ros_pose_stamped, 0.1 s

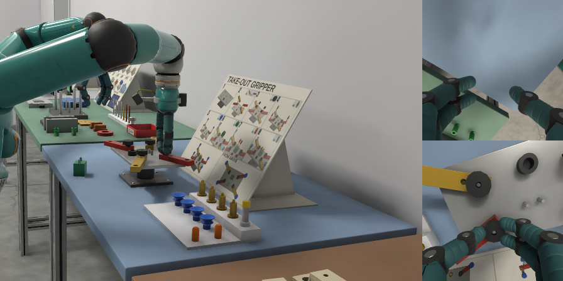R 525 -112 949, 0 1 -100, 10 100 1, 16, tips 0 -17 144, 12 16 146, -12 16 146. L 392 335 1005, 0 0 -100, -78 -63 0, 41, tips 0 30 145, 12 -29 146, -12 -29 146. Base. Camera 250 -1367 1217, 29 94 -19, 96 -29 5
right_pose: {position: {x: 0.5246, y: -0.1124, z: 0.9488}, orientation: {x: 0.048, y: 0.999, z: 0.004, w: 0.002}}
right_gripper: {position: 0.0163}
right_thumb: {thumb_x: 0.0000, thumb_y: -0.0171, thumb_z: 0.1444}
right_index: {index_x: 0.0115, index_y: 0.0163, index_z: 0.1457}
right_middle: {middle_x: -0.0115, middle_y: 0.0163, middle_z: 0.1460}
left_pose: {position: {x: 0.3919, y: 0.3346, z: 1.0049}, orientation: {x: -0.902, y: 0.432, z: 0.002, w: 0.000}}
left_gripper: {position: 0.0414}
left_thumb: {thumb_x: 0.0000, thumb_y: 0.0298, thumb_z: 0.1453}
left_index: {index_x: 0.0115, index_y: -0.0288, index_z: 0.1462}
left_middle: {middle_x: -0.0115, middle_y: -0.0285, middle_z: 0.1464}
base: {forward: 0.0000, left: 0.0000, turn_left: 0.000}

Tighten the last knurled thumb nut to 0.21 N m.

right_pose: {position: {x: 0.5233, y: -0.1126, z: 0.9498}, orientation: {x: 0.297, y: 0.955, z: 0.004, w: 0.003}}
right_gripper: {position: 0.0018}
right_thumb: {thumb_x: 0.0000, thumb_y: 0.0011, thumb_z: 0.1364}
right_index: {index_x: 0.0115, index_y: 0.0028, index_z: 0.1406}
right_middle: {middle_x: -0.0115, middle_y: 0.0018, middle_z: 0.1406}
left_pose: {position: {x: 0.3918, y: 0.3346, z: 1.0048}, orientation: {x: -0.902, y: 0.432, z: 0.002, w: 0.000}}
left_gripper: {position: 0.0412}
left_thumb: {thumb_x: 0.0000, thumb_y: 0.0293, thumb_z: 0.1458}
left_index: {index_x: 0.0115, index_y: -0.0290, index_z: 0.1462}
left_middle: {middle_x: -0.0115, middle_y: -0.0279, middle_z: 0.1467}
base: {forward: 0.0001, left: 0.0001, turn_left: 0.000}
